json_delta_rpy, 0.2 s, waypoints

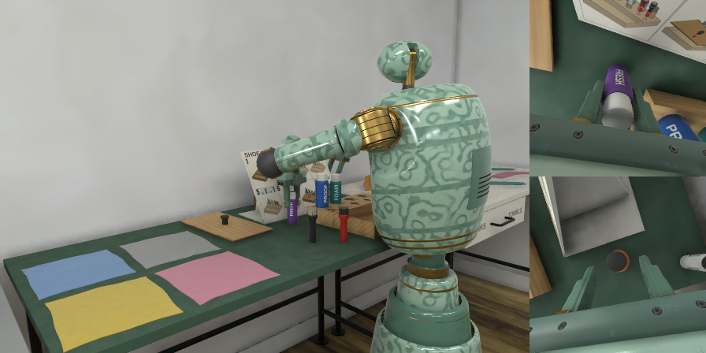R 590 -354 117, 13 41 -90, 95 -30 0, 58. L 489 76 82, 1 0 -100, -13 -99 0, 37. Base. Camera -481 1285 466, 66 -73 -18, -74 -67 -3

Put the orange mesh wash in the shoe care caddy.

{"right": {"position": {"x": 3.6, "y": 10.1, "z": -24.6}, "rotation": {"roll": 0.1, "pitch": 0.0, "yaw": 0.0}, "grip": 0.50}, "left": {"position": {"x": 0.0, "y": -0.1, "z": -0.1}, "rotation": {"roll": 0.0, "pitch": 0.1, "yaw": 0.0}, "grip": 0.29}}
